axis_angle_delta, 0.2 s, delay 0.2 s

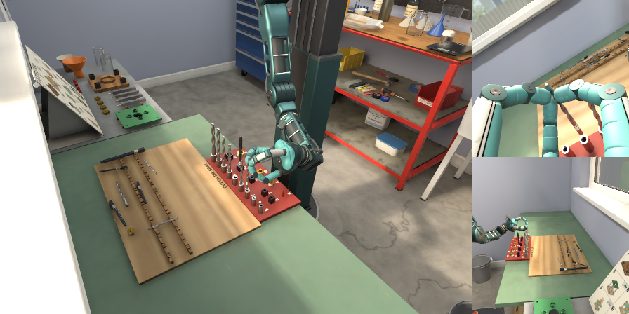R 353 394 142, 100 -6 0, -3 -50 -86, 3, tips 0 -8 136, 12 7 137, -7 4 137. Base. Camera 667 969 657, -35 -72 -60, -91 42 1

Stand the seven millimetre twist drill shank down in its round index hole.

position: 0.0 0.1 -1.0; rotation: 0.21 0.95 -0.22 2.3; gripper: 0.0; thumb: 0.0 0.3 -0.2; index: -0.7 -0.4 -0.4; middle: 0.6 -0.3 -0.4
base: 0.0 0.0 0.0
